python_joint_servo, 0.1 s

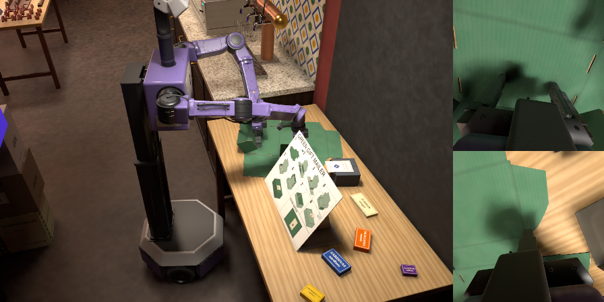R joints 88 -1 51 41 -48 -68 66, 648 -66 56, 14 -2 -99, -14 -99 0, 0. L joints 99 18 44 99 -83 -52 89, 465 82 16, 14 -2 -99, -14 -99 0, 94. Torso joints 809. Base. Camera 301 -1591 1279, -1 78 -62, 100 -1 -3
right.servo_j([1.531, -0.013, 0.893, 0.719, -0.837, -1.195, 1.148])
right.gripper.move(0.000)
left.servo_j([1.734, 0.314, 0.775, 1.731, -1.452, -0.900, 1.551])
left.gripper.move(0.094)
torso.move(0.809)
base.move(0.000, 0.000, 0.000)

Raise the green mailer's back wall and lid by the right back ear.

right.servo_j([1.589, 0.025, 0.868, 0.854, -0.856, -1.158, 1.210])
left.servo_j([1.706, 0.301, 0.767, 1.705, -1.472, -0.885, 1.553])
torso.move(0.808)
